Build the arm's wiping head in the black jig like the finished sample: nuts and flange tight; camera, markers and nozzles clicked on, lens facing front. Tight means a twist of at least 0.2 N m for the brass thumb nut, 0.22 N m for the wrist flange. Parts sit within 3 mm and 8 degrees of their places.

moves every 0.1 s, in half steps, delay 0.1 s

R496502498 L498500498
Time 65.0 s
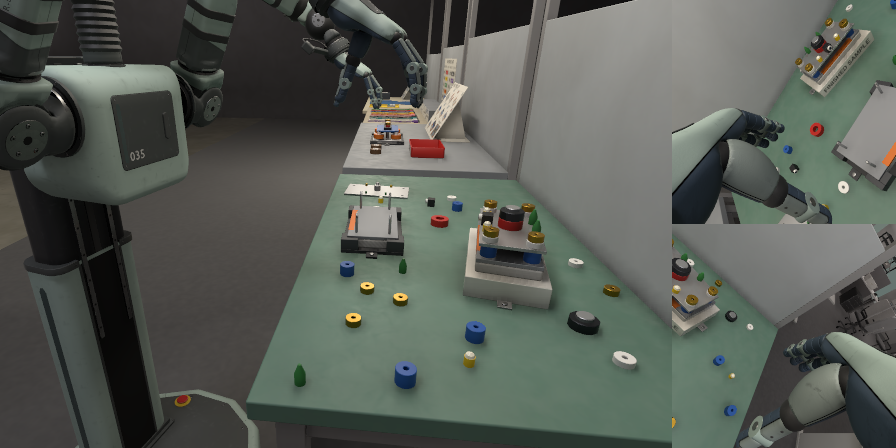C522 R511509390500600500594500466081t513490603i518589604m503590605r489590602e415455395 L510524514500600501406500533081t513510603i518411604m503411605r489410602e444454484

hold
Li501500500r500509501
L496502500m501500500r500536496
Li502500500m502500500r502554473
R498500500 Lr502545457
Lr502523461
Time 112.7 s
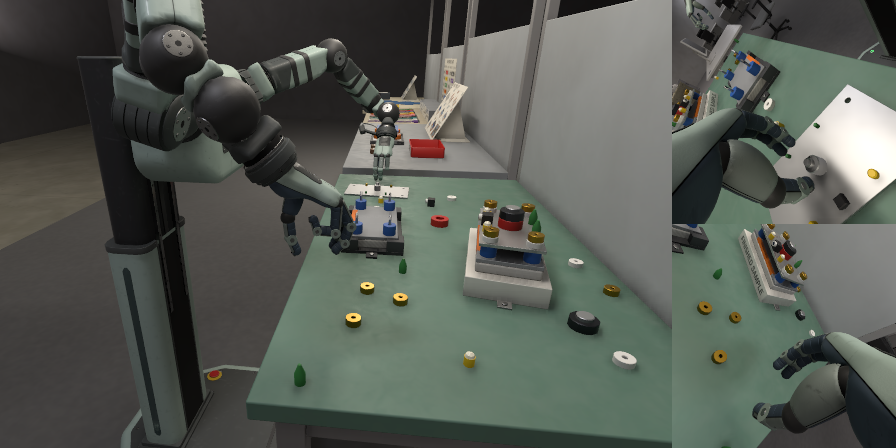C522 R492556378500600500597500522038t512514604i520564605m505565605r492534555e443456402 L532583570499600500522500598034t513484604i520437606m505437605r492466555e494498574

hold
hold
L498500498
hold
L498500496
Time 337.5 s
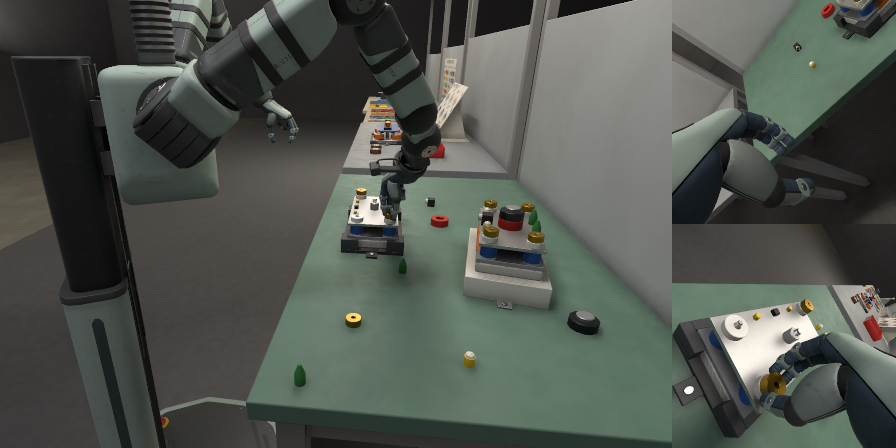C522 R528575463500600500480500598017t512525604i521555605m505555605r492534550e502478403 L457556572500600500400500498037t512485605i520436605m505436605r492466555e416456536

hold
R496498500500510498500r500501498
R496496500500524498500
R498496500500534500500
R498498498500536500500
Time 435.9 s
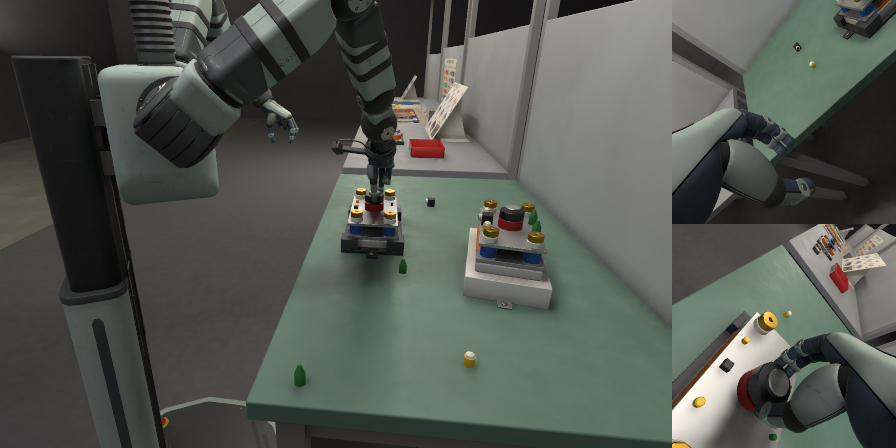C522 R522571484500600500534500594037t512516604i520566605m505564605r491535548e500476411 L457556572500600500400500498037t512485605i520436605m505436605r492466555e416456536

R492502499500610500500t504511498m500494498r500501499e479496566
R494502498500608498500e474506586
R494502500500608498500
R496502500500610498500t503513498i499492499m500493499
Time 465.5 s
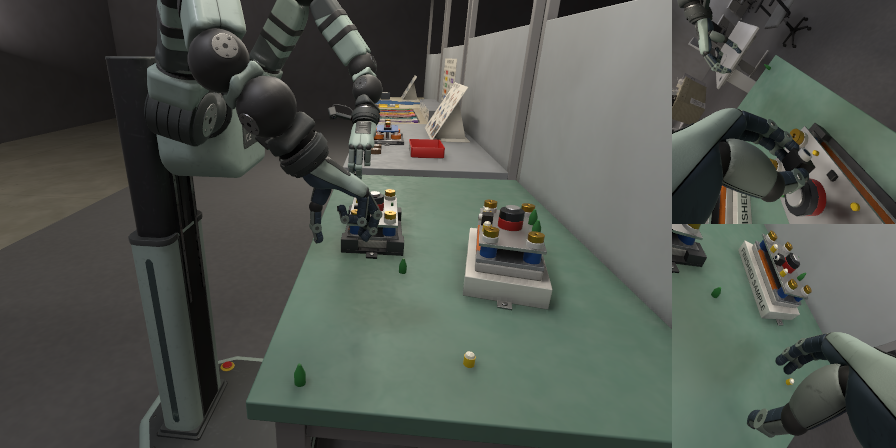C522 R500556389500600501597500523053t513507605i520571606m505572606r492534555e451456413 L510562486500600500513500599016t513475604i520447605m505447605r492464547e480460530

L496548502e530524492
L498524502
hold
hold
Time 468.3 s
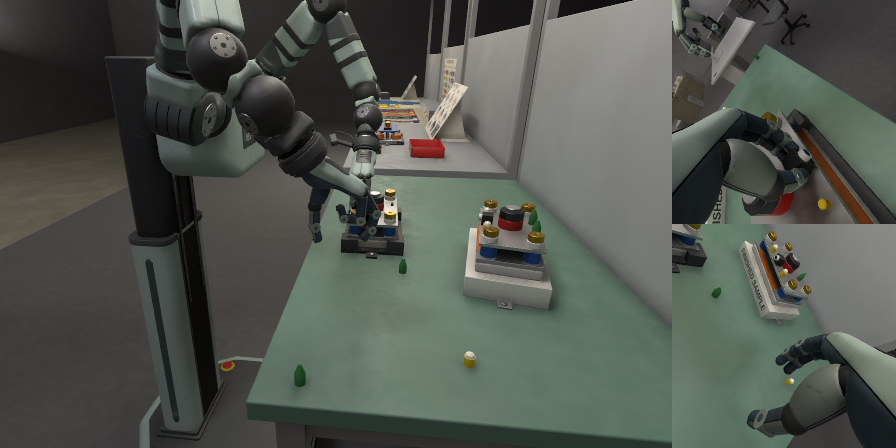C522 R500556389500600501597500523053t513507605i520571606m505572606r492534555e451456413 L511576486499600500513500599015t513475604i519448605m505448605r492463547e492469528

L498504504
L498498504
hold
hold
hold
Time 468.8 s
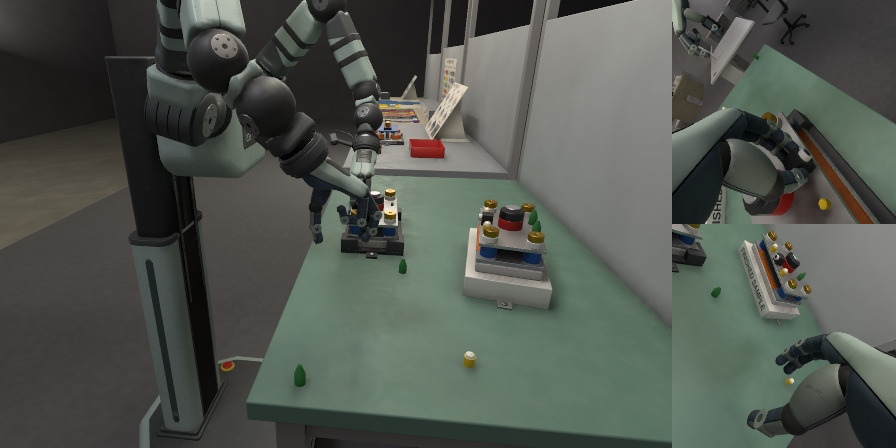C522 R500556388500600501597500523053t513507605i520571606m505572606r492534555e451456413 L511576486498600500513500599015t513475604i519447605m505448606r492463547e492469528

L498500502
Lt500487496i499506498m500507497
Lt500496499i500502499m500502499
L498502502t500501500i500499500m500499500
hold
Lt500501500i500499500m500499500
Li500499500m500499500
Lt500503500i500497500m500497500
Lt500506500i500494500m500493500r500501502
Li500495500r500502505
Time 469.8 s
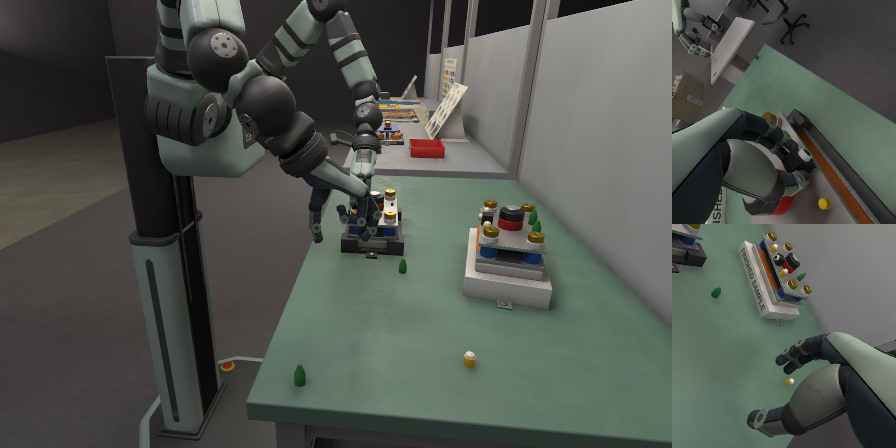C522 R500556389500600501597500523053t513507605i520571606m505572606r492534555e451456413 L511576486498600501513500599022t513478604i520444605m505444606r492463547e492469528

Lt500503500m500496499r500502506
L498496504500498500500t500499500i500499500m500500499r500502505
L501472508500494500500t500499500r500501504
L503448516500488500500t500499500i500501500m500501500
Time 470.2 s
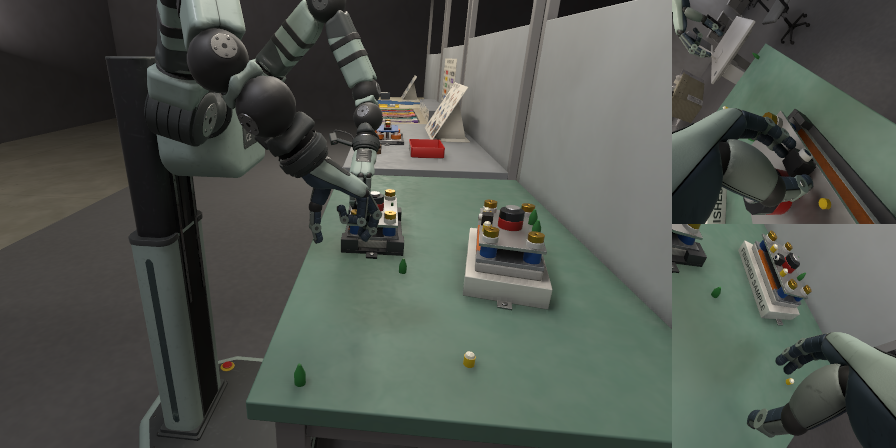C522 R500556388500600501597500523053t513507605i520571606m505572606r492534555e451456413 L511575486498600501512500599029t513482604i520440605m505440605r492466553e492469528

L513448545498478500500
L523466577500468500500
L533490594500464500500
L535506598500464498500
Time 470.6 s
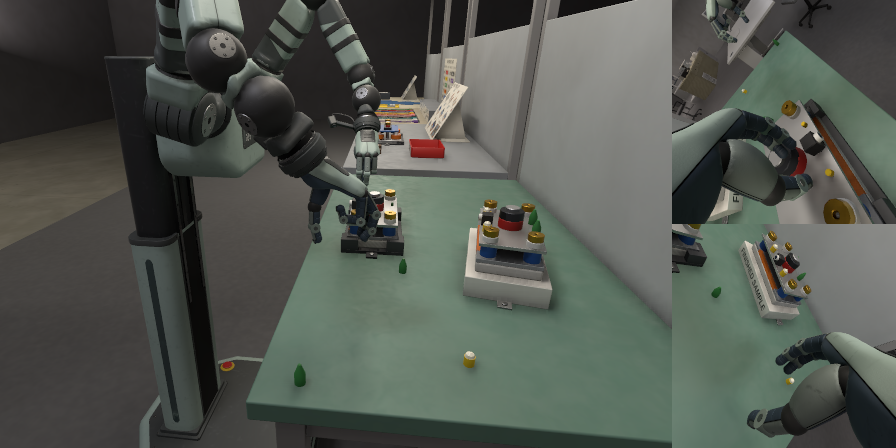C522 R500556389500600501597500523053t513507605i520571606m505572606r492534555e451456413 L515566497499600500494500600028t513481604i520441605m505440605r492466555e485462535

L535518598500464500500
L533524596500464500500
L531528596500464500500
L531532596502464498500
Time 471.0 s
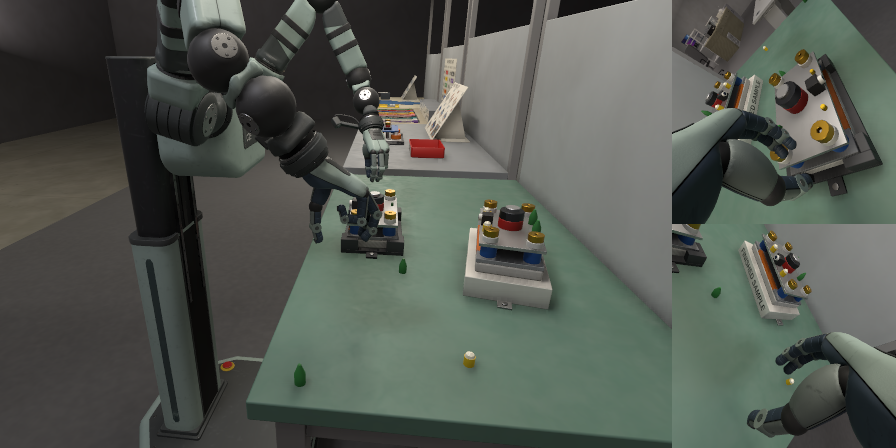C522 R500556389500600501597500523053t513507605i520571606m505572606r492534555e451456413 L522569517499600499468500595028t513481604i520441605m505440605r492466555e487462548

L531536594502464498500
L530540590502464500500
L528548580500464500500
L523554569500464500500
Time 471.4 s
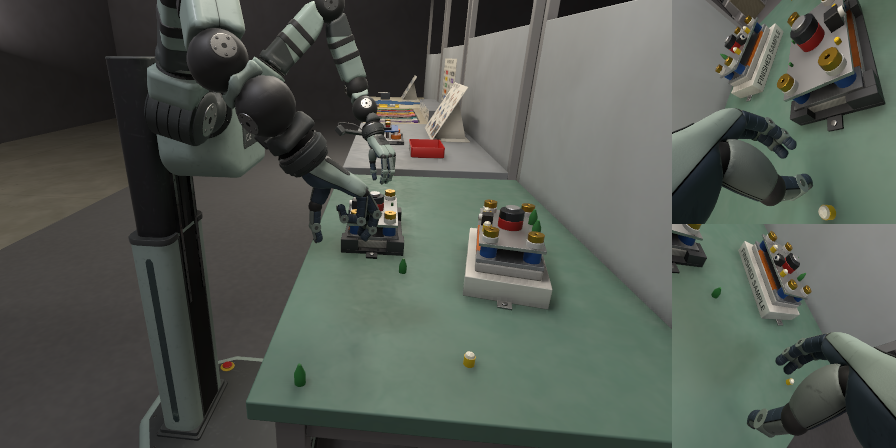C522 R500556389500600501597500523053t513507605i520571606m505572606r492534555e451456413 L529577535499600500445500583028t513481604i520441605m505440605r492466555e491466559

L513550545500464498500
L506542522502466498500
L500524506502480500500
hold
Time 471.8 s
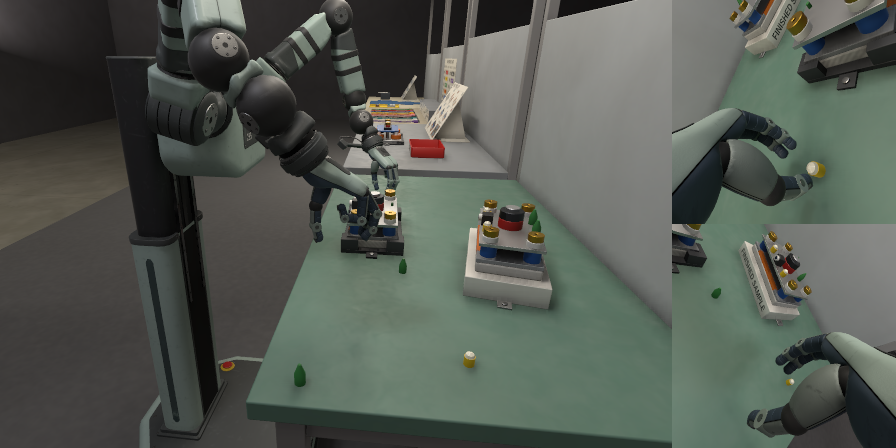C522 R500556389500600501597500523053t513507605i520571606m505572606r492534555e451456413 L532586543500600500426500567028t513481604i520441605m505440605r492466555e497474565

L498502500500498498500
hold
L498502500500500500500
hold
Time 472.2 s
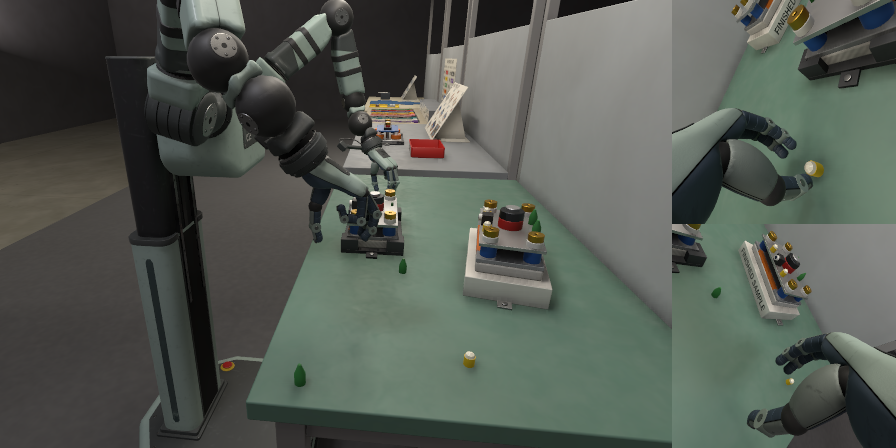C522 R500556389500600501597500523053t513507605i520571606m505572606r492534555e451456413 L532587543500600500425500566028t513481604i520441605m505440605r492466555e497474565

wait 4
L498502500
hold
hold
L496510500
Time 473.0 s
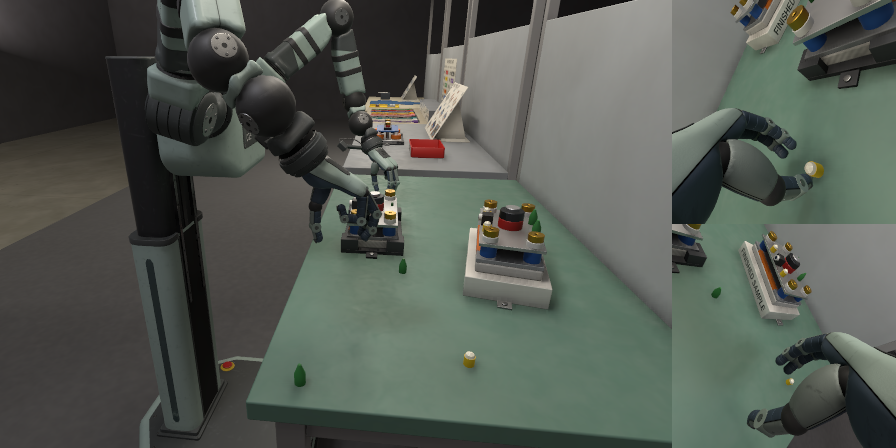C522 R500556389500600501597500523053t513507605i520571606m505572606r492534555e451456413 L532587543500600500425500567028t513481604i520441605m505440605r492466555e497474565

L492520501
L492526501
L494526502t500499500i500501500m500501500
L498522502t500495500i500505500m500505500
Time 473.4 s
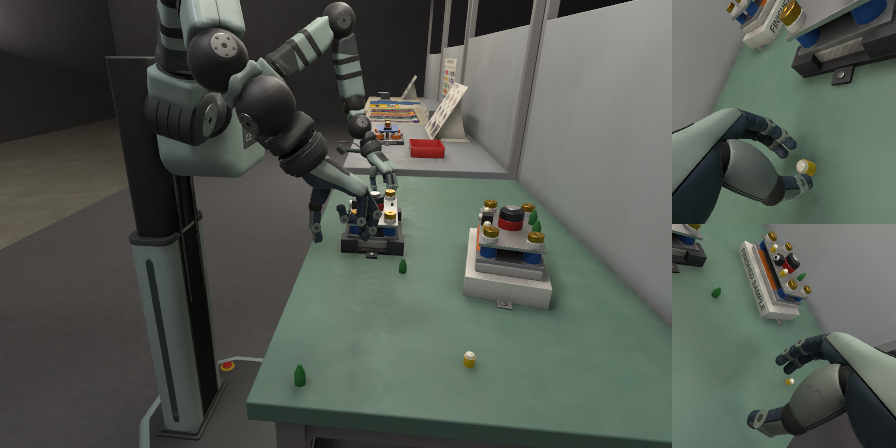C522 R500556389500600501597500523053t513507605i520571606m505572606r492534555e451456413 L531590543500600500425500567028t513481604i520441605m505440605r492466555e499477566

L498516500t500492500i500508500m500508500
Lt500489500i500510500m500510500
Lt500496499i500501499m500501499
Lt500501500i500501500m500501500
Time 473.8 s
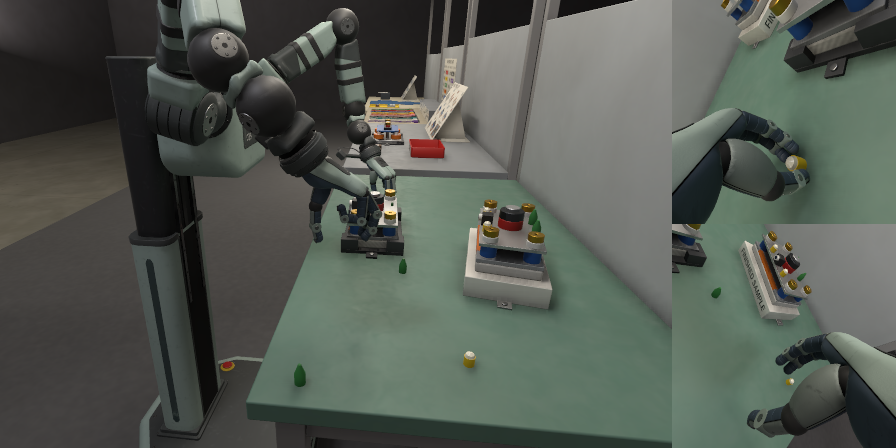C522 R500556389500600501597500523053t513507605i520571606m505572606r492534555e451456413 L531593543500600500426500567014t513474605i520448605m505447605r492466555e501480566

Lt500501500i500502500
Lt500497500i500502500m500502500
Lt501492498i500504499m500504499r500500498
Lt500498500i500502500m500502500r500500501
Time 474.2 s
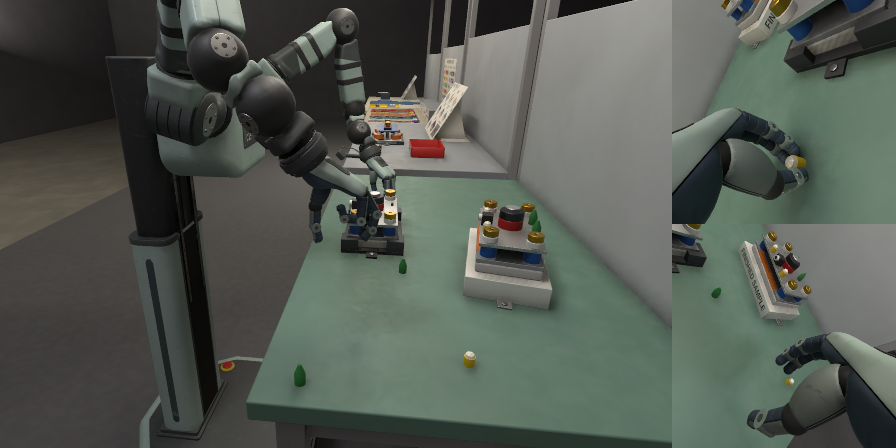C522 R500556389500600501597500523053t513507605i520571606m505572606r492534555e451456413 L531593543500600500426500567012t513474604i520450605m505448605r492466555e501480566

Lt500499500i500501500m500501500
Lt500495499i499503499m500503499r500499500
Lt501490497i499504499m500504498r500500497e490500525
Lt501489496i499504498e478502558
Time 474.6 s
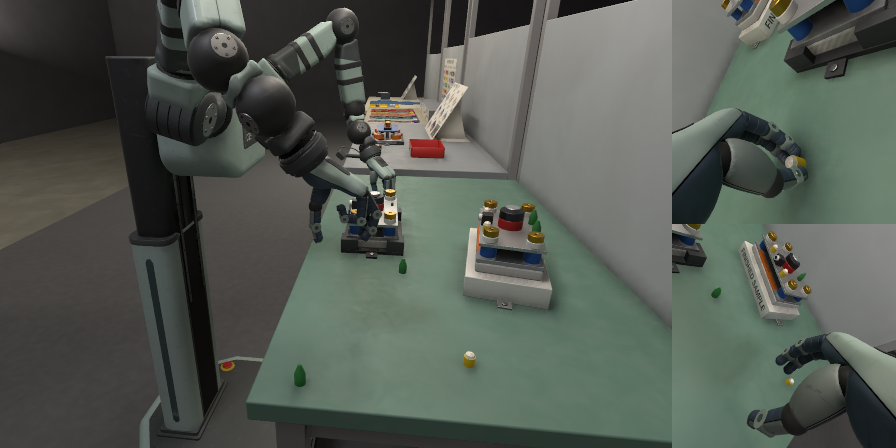C522 R500556389500600501597500523053t513507605i520571606m505572606r492534555e451456413 L531593543500600500426500567010t513472604i520451605m505449605r492466556e501480566

Lt501489497i499505499m500506498r500500498e469508576
L498502502i499505498r500500498e465516579
Lt500491497r500500498e465522577
Lr500500498e465528573
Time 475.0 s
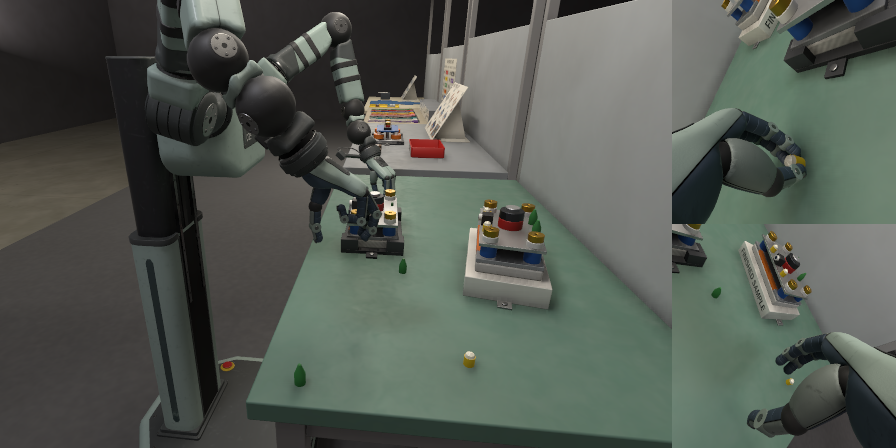C522 R500556389500600501597500523053t513507605i520571606m505572606r492534555e451456413 L531593543500600500425500567007t513470604i520451605m505449605r492466552e496482580

L500500500e467534569
Lt501490497r500500498e467542567
Le468546560
Le468550554
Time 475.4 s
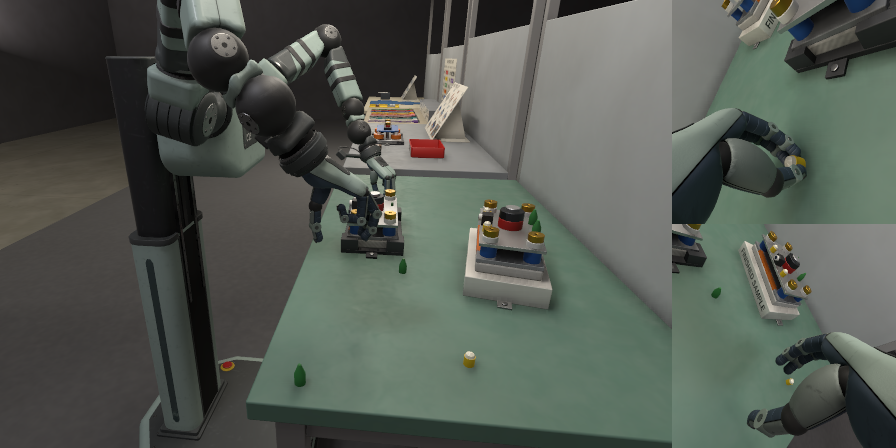C522 R500556389500600501597500523053t513507605i520571606m505572606r492534555e451456413 L531593543500600500426500567007t513471604i519452605m505450605r492466550e489489596

Lr500499498e469552548
Le473556542
Le476552534
L498492502500498500500e478540526
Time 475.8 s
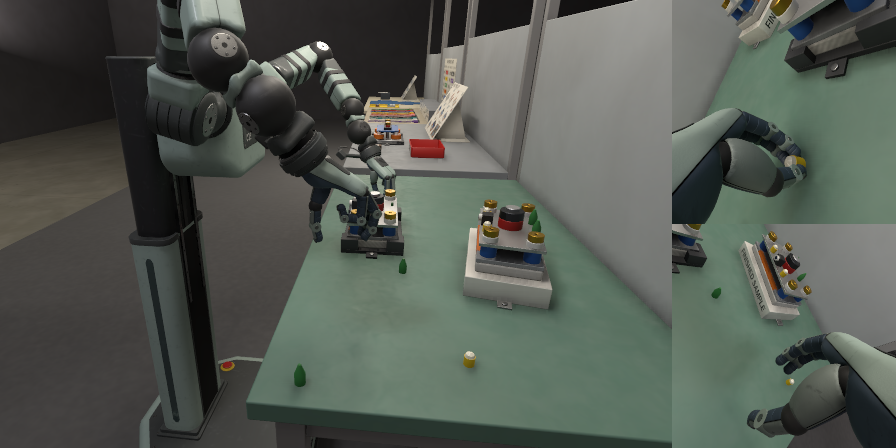C522 R500556389500600501597500523053t513507605i520571606m505572606r492534555e451456413 L531593543500600500426500567007t513471604i519452605m505450605r492465548e483501606

L500466498500492500500r500499499e479510516
L501440488500484500500
L503428464500476500500
L506430439500470500500
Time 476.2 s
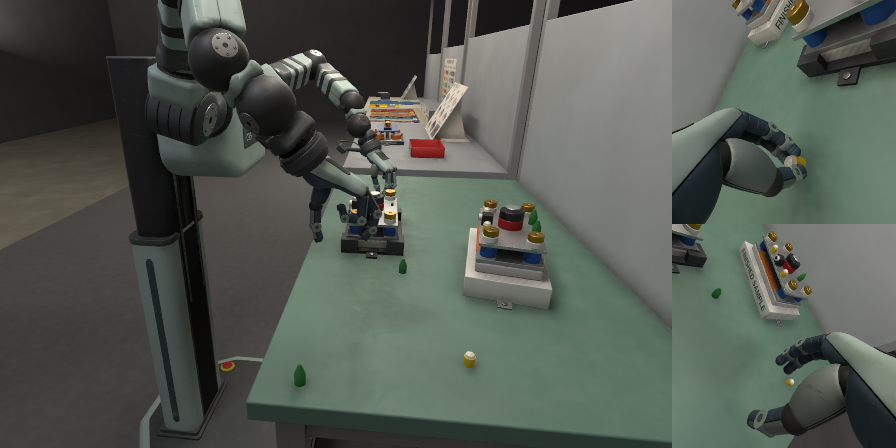C522 R500556389500600501597500523053t513507605i520571606m505572606r492534555e451456413 L531586543500600499422500562007t513471604i519452605m505450605r492464547e479504610

L510446419500468500500
L510460407500468500500
L499468402500468500500
L483470405500466500500
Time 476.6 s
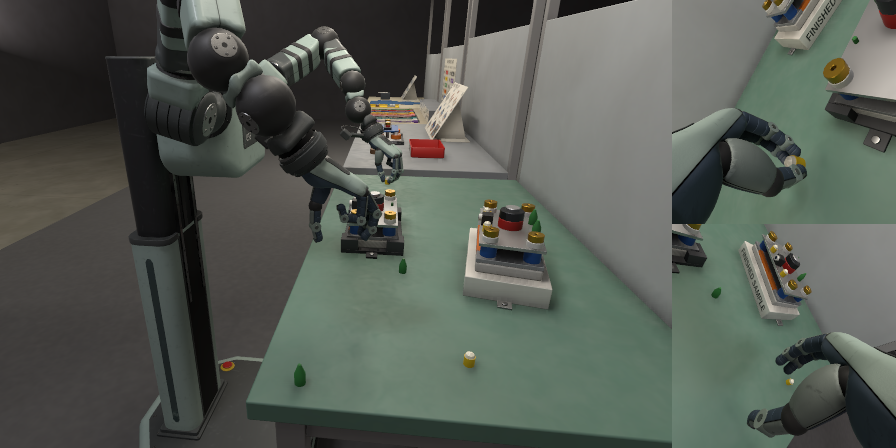C522 R500556389500600501597500523053t513507605i520571606m505572606r492534555e451456413 L534574528500600500410500544007t513471604i519452605m505450605r492464547e491487592

L464472410498466500500
L448472417498466500500e504438351
L435474426498466502500
L427484437500466502500
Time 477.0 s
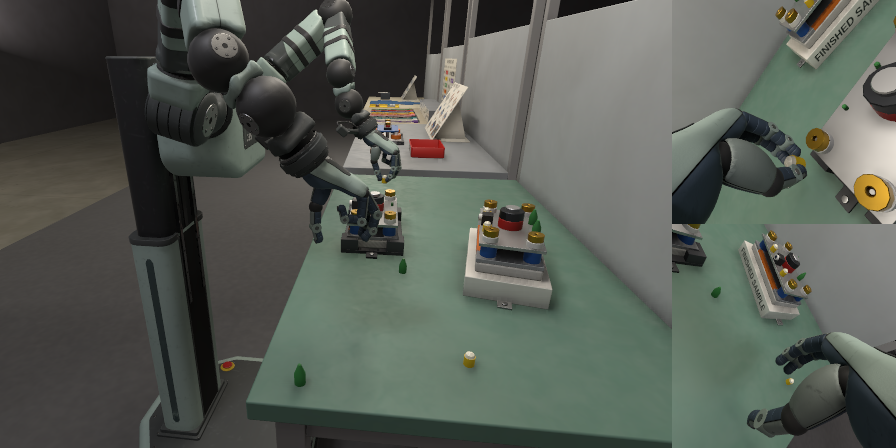C522 R500556389500600501597500523053t513507605i520571606m505572606r492534555e451456413 L527568509500600500402500521007t513471604i519452605m505450605r492464547e496472560

L430504447500466500500
L441524458500466500500
L464536476498466500500
L485536491498470500500
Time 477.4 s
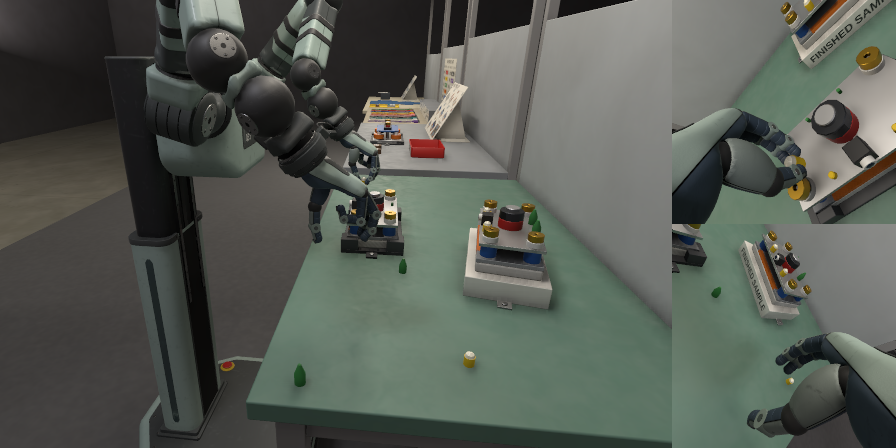C522 R500556388500600501597500523053t513507605i520571606m505572606r492534555e451456413 L514568497501600501400501497007t513471604i519452605m505450605r492464547e490466532

L496522500
L498510502500494502500
L498502504i500503499m499506497
L498500502500500500500
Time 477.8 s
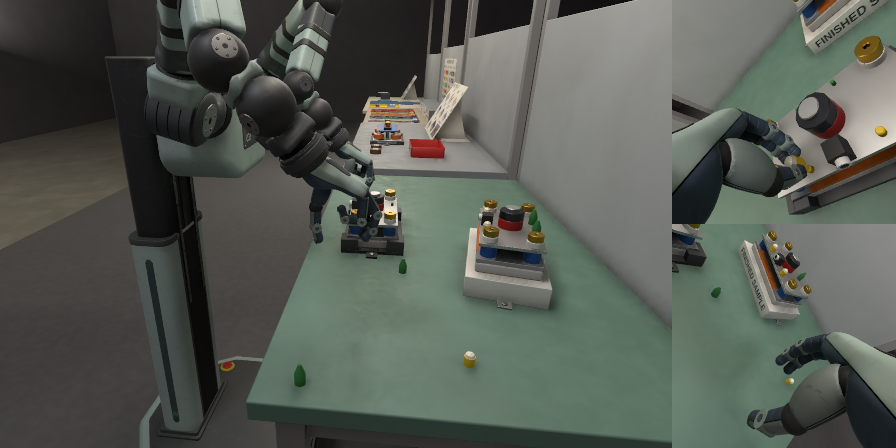C522 R500556389500600501597500523053t513507605i520571606m505572606r492534555e451456413 L512572496500600500401500483007t513471604i519452605m505450605r492464547e489469523

L498500502
Li499504499
L496506500504500498500t501484494i498507498m500509496
L494512498508500493500t501482493i498508497m500509495
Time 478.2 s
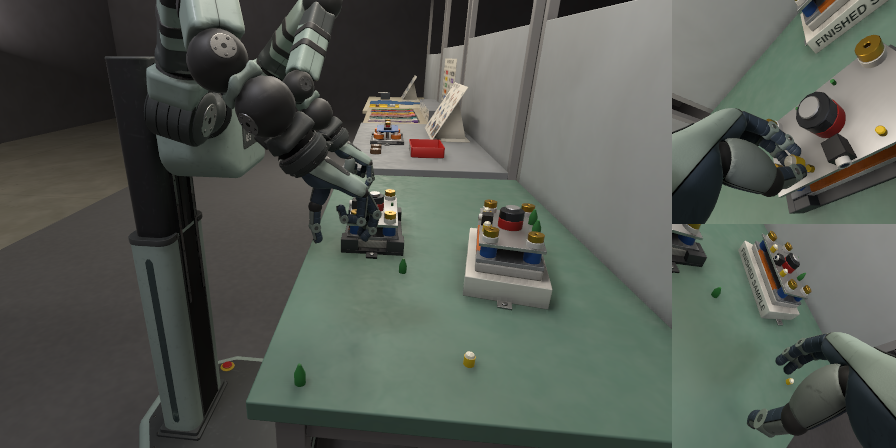C522 R500556388500600501597500523053t513507605i520571606m505572606r492534555e451456413 L512572496500600500401500483007t513470604i520452605m504450605r492464547e489469523

L494516496508500493500m500510495
L496516498504500496500i499508497
L498514502e509512491
L498514504e516516499
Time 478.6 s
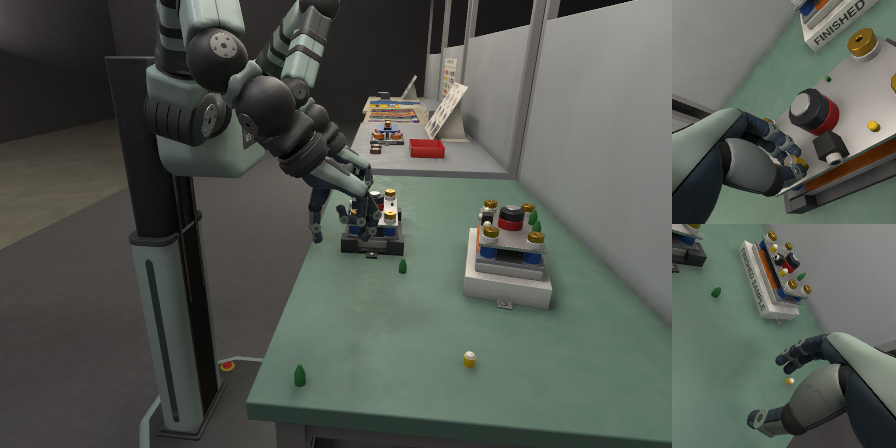C522 R500556388500600501597500523053t513507605i520571606m505572606r492534555e451456413 L511574495504600505401505483006t513470604i520452605m504450605r492464547e488471516

L498510504e514512503
L498506502
hold
hold
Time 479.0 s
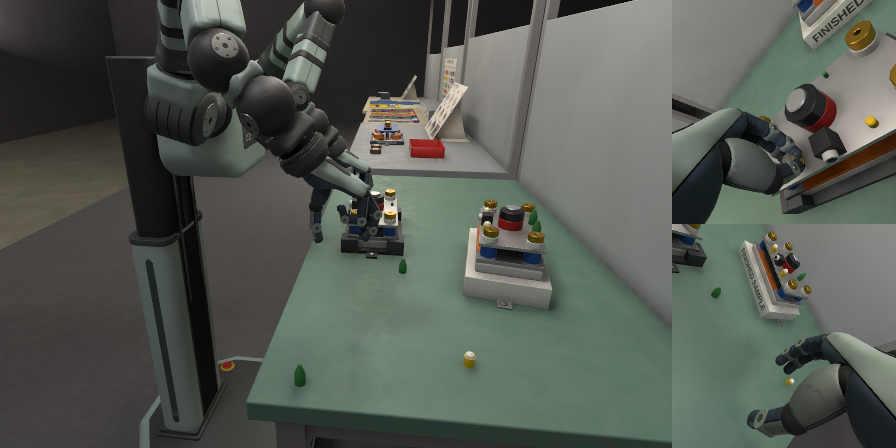C522 R500556389500600501597500523053t513507605i520571606m505572606r492534555e451456413 L512576495504600505401505483000t514465603i520455604m504450605r492464547e491474516

L498506502
L498512502
L498512502
L498512502
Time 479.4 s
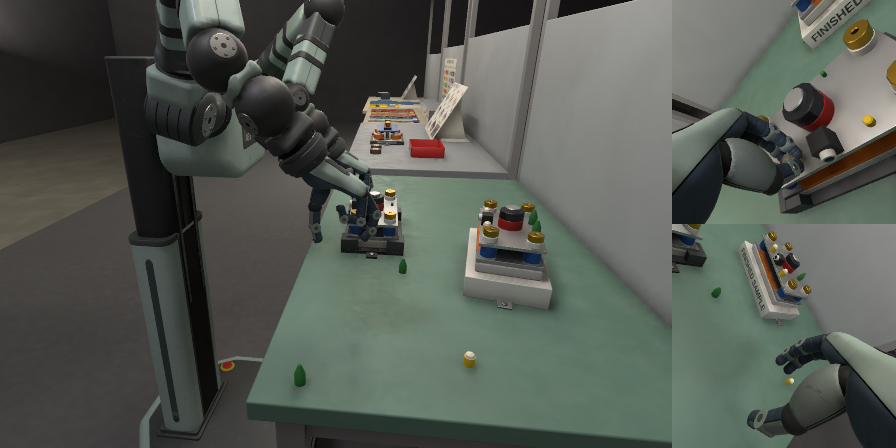C522 R500556389500600501597500523053t513507605i520571606m505572606r492534555e451456413 L511577495504600505401505484001t514466603i520455604m504450605r492464547e491474516

L500512502t501485494m500510496e508510499
L500512504e514514503
L498512504e512512503
hold
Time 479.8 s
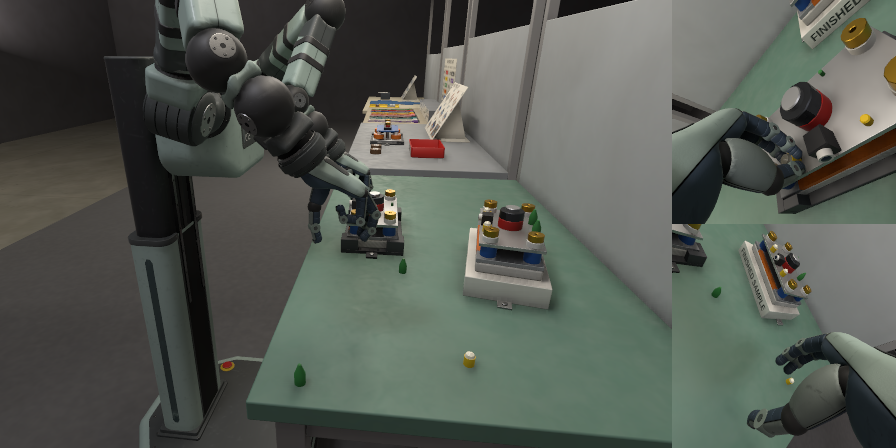C522 R500556388500600501597500523053t513507605i520571606m505572606r492534555e451456413 L511578495504600505402505484003t514468603i520455604m504449605r492464547e492476515

hold
hold
L500512504t501481492i498506498m501512495
hold
L498514504
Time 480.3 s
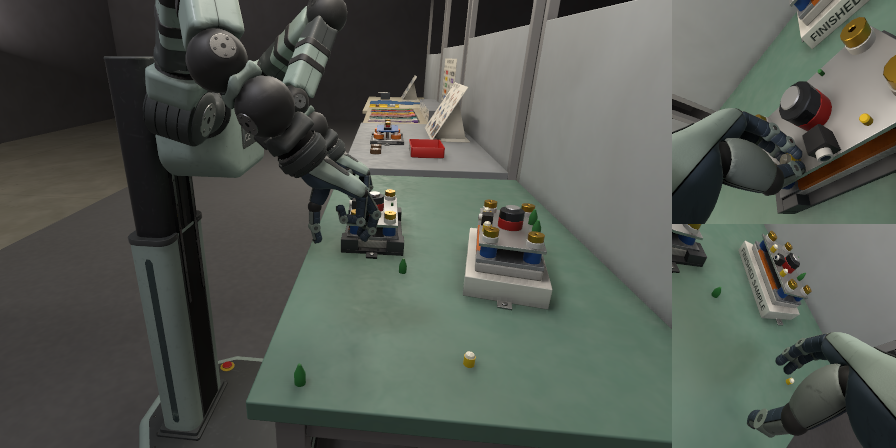C522 R500556388500600501597500523053t513507605i520571606m505572606r492534555e451456413 L511578495505600505401505484003t514468603i520456604m504449605r492464547e493476516

L498514504
hold
hold
L498506506
L498498506
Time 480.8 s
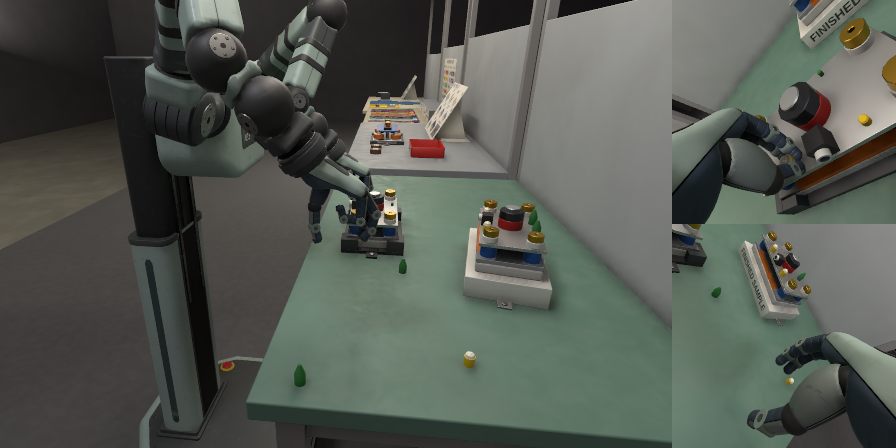C522 R500556388500600501597500523053t513507605i520571606m505572606r492534555e451456413 L511578495505600505401505484003t514468603i519456604m505448606r492464547e493476516

hold
Lt497483492i499504498m500513493
hold
hold
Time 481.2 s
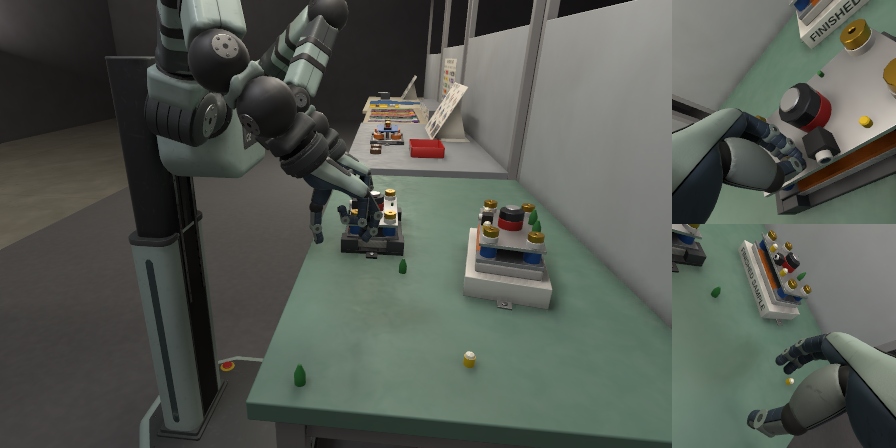C522 R500556388500600501597500523053t513507605i520571606m505572606r492534555e451456413 L512578495504600504401505484000t517465603i519457604m505449606r492464547e492476516

Lt496487495i499502499m499510496
L498502504t499496499i500501500m499504499
Lt500501500i500499500m499500500
Lm500499500
Li500499500
